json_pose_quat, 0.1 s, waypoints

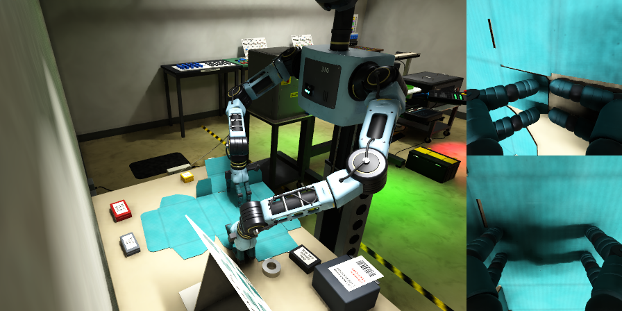R 401 -45 15, 0 0 -100, -2 100 0, 96, tips 19 -57 131, 19 56 131, -19 55 131, -19 -57 131. L 503 193 2, 1 -47 -88, -2 88 -47, 9, tips 19 13 109, 19 -13 109, -19 -12 109, -19 13 109. Base. Camera 773 840 689, -33 -83 -46, -93 37 -1
{"right": {"position": [0.401, -0.045, 0.015], "rotation": [0.001, -0.010, 1.000, 0.001], "gripper": 0.096, "thumb": [0.019, -0.057, 0.131], "index": [0.019, 0.056, 0.131], "middle": [-0.019, 0.055, 0.131], "ring": [-0.019, -0.057, 0.131]}, "left": {"position": [0.503, 0.193, 0.002], "rotation": [0.001, -0.010, 0.970, -0.243], "gripper": 0.009, "thumb": [0.019, 0.013, 0.109], "index": [0.019, -0.013, 0.109], "middle": [-0.019, -0.012, 0.109], "ring": [-0.019, 0.013, 0.109]}, "base": [0.000, 0.000, 0.000]}

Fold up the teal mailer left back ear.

{"right": {"position": [0.401, -0.047, 0.005], "rotation": [-0.002, -0.010, 1.000, 0.000], "gripper": 0.095, "thumb": [0.019, -0.056, 0.131], "middle": [-0.019, 0.058, 0.131], "ring": [-0.019, -0.055, 0.132]}, "left": {"position": [0.504, 0.189, -0.004], "rotation": [0.001, -0.010, 0.970, -0.242], "gripper": 0.010, "middle": [-0.019, -0.013, 0.109]}, "base": [0.000, 0.000, 0.001]}
